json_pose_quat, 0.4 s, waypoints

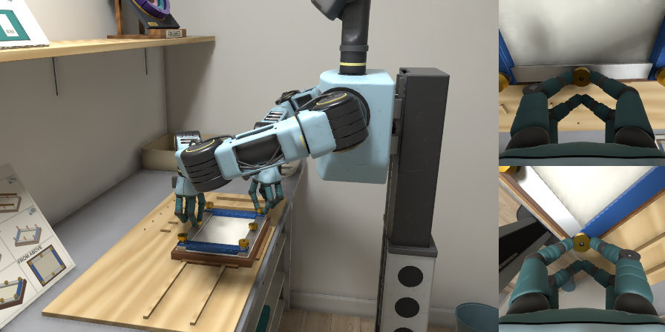R 279 -134 890, 0 0 -100, 76 -65 0, 18, tips 18 -17 131, 19 17 131, -19 5 127, -19 -5 127. L 469 -5 884, 0 0 -100, 5 100 0, 18, tips 19 17 130, 19 -18 131, -19 -6 127, -19 5 127. Base. Camera 56 1143 1403, 20 -94 -29, -98 -21 0
{"right": {"position": [0.279, -0.134, 0.890], "rotation": [0.000, 0.907, 0.421, -0.001], "gripper": 0.018, "thumb": [0.018, -0.017, 0.131], "index": [0.019, 0.017, 0.131], "middle": [-0.019, 0.005, 0.127], "ring": [-0.019, -0.005, 0.127]}, "left": {"position": [0.469, -0.005, 0.884], "rotation": [0.001, -0.023, -1.000, 0.000], "gripper": 0.018, "thumb": [0.019, 0.017, 0.130], "index": [0.019, -0.018, 0.131], "middle": [-0.019, -0.006, 0.127], "ring": [-0.019, 0.005, 0.127]}, "base": [0.000, 0.000, 0.000]}

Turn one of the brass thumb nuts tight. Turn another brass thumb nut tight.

{"right": {"position": [0.273, -0.116, 0.890], "rotation": [-0.001, 0.995, -0.104, -0.002], "gripper": 0.003, "thumb": [0.018, 0.006, 0.120], "index": [0.019, -0.017, 0.112], "middle": [-0.019, -0.015, 0.114], "ring": [-0.019, 0.015, 0.114]}, "left": {"position": [0.460, -0.020, 0.884], "rotation": [0.002, -0.490, -0.871, -0.001], "gripper": 0.004, "thumb": [0.019, -0.006, 0.119], "index": [0.019, 0.017, 0.111], "middle": [-0.019, 0.015, 0.114], "ring": [-0.019, -0.016, 0.113]}}
